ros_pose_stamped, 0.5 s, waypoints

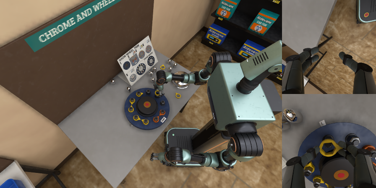R 383 -307 108, 0 0 -100, -52 85 0, 47, tips 0 -32 145, 12 32 147, -12 32 147. L 413 251 161, 35 0 -94, -91 25 -33, 52, tips 0 35 146, 12 -34 146, -12 -34 146. Base. Camera 525 396 1292, 1 -50 -87, -100 -2 0
right_pose: {position: {x: 0.3835, y: -0.3069, z: 0.1080}, orientation: {x: -0.270, y: 0.963, z: 0.001, w: 0.000}}
right_gripper: {position: 0.0471}
right_thumb: {thumb_x: 0.0000, thumb_y: -0.0323, thumb_z: 0.1452}
right_index: {index_x: 0.0115, index_y: 0.0316, index_z: 0.1465}
right_middle: {middle_x: -0.0115, middle_y: 0.0322, middle_z: 0.1465}
left_pose: {position: {x: 0.4130, y: 0.2507, z: 0.1615}, orientation: {x: -0.603, y: 0.779, z: -0.106, w: 0.140}}
left_gripper: {position: 0.0521}
left_thumb: {thumb_x: 0.0000, thumb_y: 0.0350, thumb_z: 0.1457}
left_index: {index_x: 0.0115, index_y: -0.0340, index_z: 0.1465}
left_middle: {middle_x: -0.0115, middle_y: -0.0344, middle_z: 0.1464}
base: {forward: 0.0000, left: 0.0000, turn_left: 0.000}

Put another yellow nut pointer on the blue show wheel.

right_pose: {position: {x: 0.3835, y: -0.3109, z: 0.0920}, orientation: {x: -0.253, y: 0.967, z: 0.001, w: 0.000}}
right_gripper: {position: 0.0322}
right_thumb: {thumb_x: 0.0000, thumb_y: -0.0213, thumb_z: 0.1431}
right_index: {index_x: 0.0115, index_y: 0.0232, index_z: 0.1452}
right_middle: {middle_x: -0.0115, middle_y: 0.0234, middle_z: 0.1452}
left_pose: {position: {x: 0.4137, y: 0.2501, z: 0.1614}, orientation: {x: -0.603, y: 0.779, z: -0.106, w: 0.140}}
left_gripper: {position: 0.0527}
left_thumb: {thumb_x: 0.0000, thumb_y: 0.0344, thumb_z: 0.1457}
left_index: {index_x: 0.0115, index_y: -0.0335, index_z: 0.1465}
left_middle: {middle_x: -0.0115, middle_y: -0.0343, middle_z: 0.1464}
